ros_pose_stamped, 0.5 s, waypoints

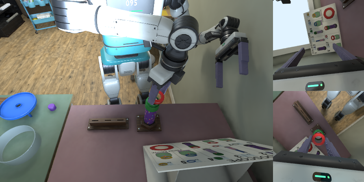R 489 23 974, -10 -7 -99, -52 85 0, 57. L 505 307 1020, 84 -38 -39, -38 11 -92, 128. Base. Camera 786 -145 1386, -62 18 -76, 24 97 3
right_pose: {position: {x: 0.4894, y: 0.0226, z: 0.9743}, orientation: {x: 0.271, y: -0.960, z: 0.019, w: 0.058}}
right_gripper: {position: 0.0572}
left_pose: {position: {x: 0.5050, y: 0.3069, z: 1.0200}, orientation: {x: -0.471, y: 0.688, z: -0.473, w: 0.285}}
left_gripper: {position: 0.1280}
base: {forward: 0.0000, left: 0.0000, turn_left: 0.000}

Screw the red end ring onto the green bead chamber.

right_pose: {position: {x: 0.4865, y: 0.0192, z: 0.9603}, orientation: {x: 0.270, y: -0.958, z: 0.029, w: 0.096}}
right_gripper: {position: 0.0474}
left_pose: {position: {x: 0.5044, y: 0.3069, z: 1.0191}, orientation: {x: -0.471, y: 0.688, z: -0.473, w: 0.286}}
base: {forward: -0.0004, left: 0.0000, turn_left: 0.000}
